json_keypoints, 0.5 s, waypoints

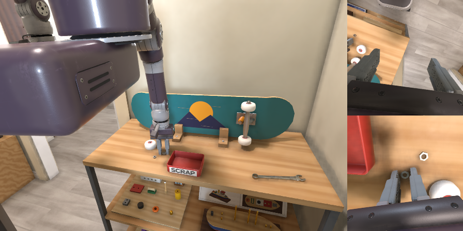R 447 -163 13, -1 0 -100, -8 100 0, 22. L 328 150 351, 0 0 -100, 0 100 0, 94. Base. Camera -231 -328 495, 90 15 -41, 13 -99 -6
{"right": {"points": [448.8, -163.0, 133.2, 448.9, -184.2, 13.2, 445.6, -142.1, 13.2]}, "left": {"points": [328.3, 149.7, 470.7, 328.0, 206.8, 350.8, 328.0, 92.8, 350.7]}, "base": [0.0, 0.0, 0.000]}

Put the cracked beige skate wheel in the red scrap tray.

{"right": {"points": [463.6, -158.3, 209.5, 464.0, -187.4, 89.5, 460.5, -129.3, 89.6]}, "left": {"points": [328.2, 149.6, 470.7, 327.9, 206.8, 350.8, 327.9, 92.8, 350.7]}, "base": [0.0, -0.1, 0.000]}
